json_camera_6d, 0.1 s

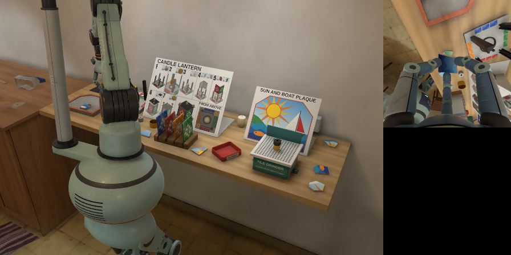R -406 -190 1699, 3 86 50, 96 -16 22, 31, tips 0 -22 147, 22 12 148, -21 11 147. Base. Camera 848, -2 -86 -51
{"arm": {"position": [-0.406, -0.190, 1.699], "rotation": [-0.267, -0.480, 0.836, 0.963, -0.158, 0.217], "gripper": 0.031, "thumb": [0.000, -0.022, 0.147], "index": [0.022, 0.012, 0.148], "middle": [-0.021, 0.011, 0.147]}, "base": [0.000, 0.000, 0.000]}

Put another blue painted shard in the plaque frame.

{"arm": {"position": [-0.462, -0.185, 1.729], "rotation": [-0.469, -0.442, 0.765, 0.883, -0.252, 0.396], "gripper": 0.017, "thumb": [0.000, -0.013, 0.144], "index": [0.009, 0.005, 0.142], "middle": [-0.009, 0.005, 0.142]}, "base": [0.000, 0.000, 0.000]}
